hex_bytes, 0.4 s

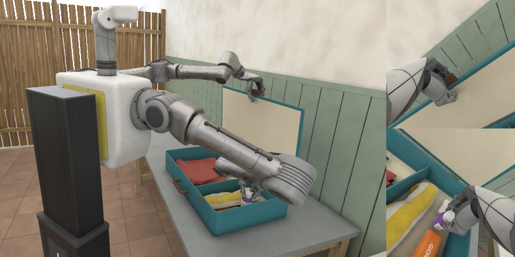R 262 575 927, -3 100 -2, 91 4 42, 24, tips 15 28 134, 25 68 136, 7 68 136, -11 61 131. L 315 212 1197, 27 95 12, -88 30 -36, 26, tips 15 -29 134, 25 -72 135, 7 -72 135, -11 -72 132. Base. Camera 685, 1 30 95, 100 -5 0

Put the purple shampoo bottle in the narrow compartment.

8038098E37E9810802E8D800800800800800800800800800800800800800800800800800800BF2800800800800800800800800800800800800800800800
